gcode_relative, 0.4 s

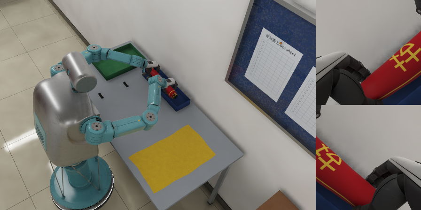R 721 -37 878, 20 1 -98, 98 3 20, 40, tips 16 12 124, 21 66 126, 4 67 126. L 713 146 878, 20 1 -98, -98 -4 -20, 39, tips 15 -15 125, 21 -69 126, 4 -70 126. Base. Camera -144 -1074 2324, 38 51 -77, 84 -55 5

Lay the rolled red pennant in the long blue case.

T1 G91 G1 X30.6 Y0.9 Z-27.3 A0.0 B0.0 C0.0 S25.3
T2 G91 G1 X31.1 Y1.0 Z-28.1 A0.1 B0.2 C-0.1 S24.2
